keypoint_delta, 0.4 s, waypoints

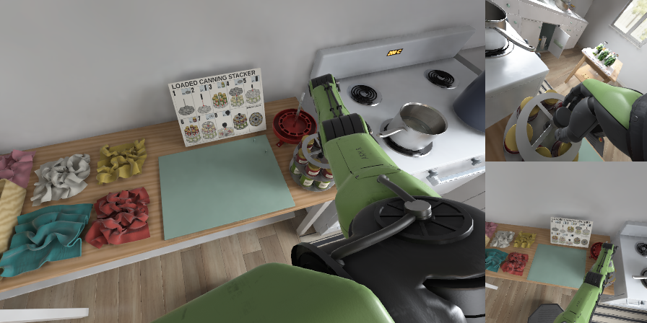R 320 660 518, -2 100 10, 60 9 -80, 47, tips 15 15 125, 24 78 125, 6 77 125, -10 41 60. Base. Head -25 57. Camera 886, 0 84 54, 100 0 0

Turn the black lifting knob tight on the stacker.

R504500503482501491504501499t500498500i500502500m500503501r500499506 B500500500
